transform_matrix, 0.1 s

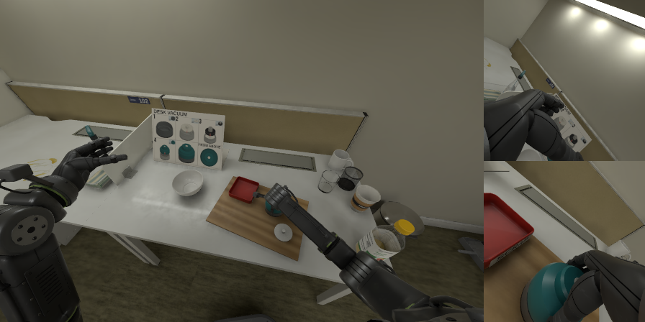R 540 -204 59, 0 0 -100, 85 -53 0, 81, tips 12 -13 102, 18 89 104, 3 88 105, -10 87 102, -24 85 87. L 477 254 459, 67 -73 -11, -73 -68 4, 81, tips 13 10 103, 18 -89 104, 3 -89 105, -11 -90 102, -24 -88 86. Base. Camera 135 -9 719, 72 -8 -69, -11 -99 0
right matrix: 0.527 0.850 -0.001 0.540 0.850 -0.527 0.002 -0.204 0.001 -0.002 -1.000 0.059; gripper: 0.081; thumb: 0.012 -0.013 0.102; index: 0.018 0.089 0.104; middle: 0.003 0.088 0.105; ring: -0.010 0.087 0.102; little: -0.024 0.085 0.087
left matrix: 0.107 -0.735 0.670 0.477 -0.052 -0.677 -0.734 0.254 0.993 0.044 -0.111 0.459; gripper: 0.081; thumb: 0.013 0.010 0.103; index: 0.018 -0.089 0.104; middle: 0.003 -0.089 0.105; ring: -0.011 -0.090 0.102; little: -0.024 -0.088 0.086
base: 0.000 0.000 0.000

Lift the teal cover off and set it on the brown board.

right matrix: 0.526 0.851 -0.002 0.539 0.851 -0.526 0.002 -0.204 0.001 -0.003 -1.000 0.058; gripper: 0.073; thumb: 0.013 -0.002 0.105; index: 0.017 0.086 0.105; middle: 0.004 0.086 0.105; ring: -0.010 0.084 0.102; little: -0.024 0.085 0.088
left matrix: 0.106 -0.735 0.670 0.477 -0.054 -0.677 -0.734 0.254 0.993 0.042 -0.111 0.459
